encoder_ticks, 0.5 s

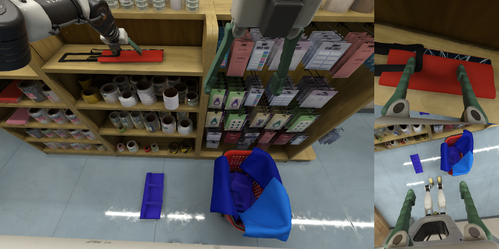R joints 166 17 -108 113 -67 46 -172, 422 -100 1278, 0 0 -100, 0 -100 0, 124. L joints 121 14 -123 34 -43 10 127, 920 339 1073, 61 3 -79, 6 -100 0, 116. Torso joints 497. Camera 173 3 1484, 59 2 -81, 4 -100 0
3942,2238,820,3334,1282,2567,86,124,3419,2210,643,2439,1563,2160,3494,116,497

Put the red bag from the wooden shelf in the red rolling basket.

3941,2236,818,3331,1282,2567,84,124,3401,2204,644,2420,1573,2161,3489,116,497
